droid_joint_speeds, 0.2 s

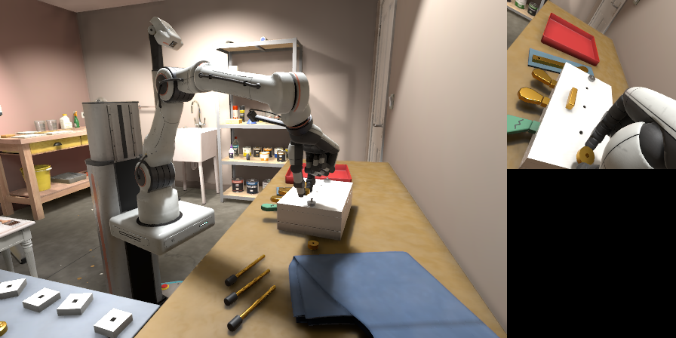R joints 7 23 77 7 99 -127, 634 63 139, -1 0 -100, 11 99 0, 10, tips 21 45 176, 22 88 178, 9 64 89, -14 61 80, -31 60 72. Torso joints 375. Base. Camera 931 -649 385, -54 81 -24, 84 55 -2

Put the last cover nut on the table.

[0.06, -0.33, 0.44, 0.26, -0.62, 0.70, 1.00, 0.000, 0.000, 0.000, 0.000, 0.000, 0.000, 0.000, 0.000, 0.000, 0.000, 0.000, 0.000, 0.000, 0.000, 0.000, 0.000, 0.000, 0.000, 0.00]
